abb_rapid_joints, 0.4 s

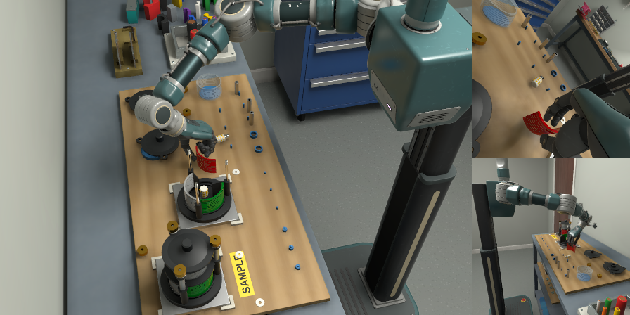R joints 81 27 -105 66 109 -103 -165, 510 -151 72, -5 14 -99, -93 -37 0, 19, tips 15 30 124, 24 64 126, 6 64 125, -10 40 66, -22 39 59. Torso joints 793. Base. Camera 627 813 1088, -15 -67 -73, -97 22 0
MoveAbsJ [81.4,26.9,-105.4,66.3,108.6,-102.6,-165.3], vmax, fine, tool0;
g_MoveTo 19.3;
Set_thumb [15.1,29.8,124.2];
Set_index [24.2,64.0,125.6];
Set_middle [6.0,64.2,125.3];
Set_ring [-9.9,39.8,65.9];
Set_little [-21.6,38.9,59.3];
Set_torso [793.3];
Set_base [0.0,0.0,0.0];

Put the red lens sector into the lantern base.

g_MoveTo 7.5;
Set_thumb [15.2,35.3,124.2];
Set_index [23.3,55.0,125.7];
Set_middle [6.0,56.9,125.3];
Set_ring [-10.0,39.8,65.5];
Set_little [-21.4,38.8,59.4];
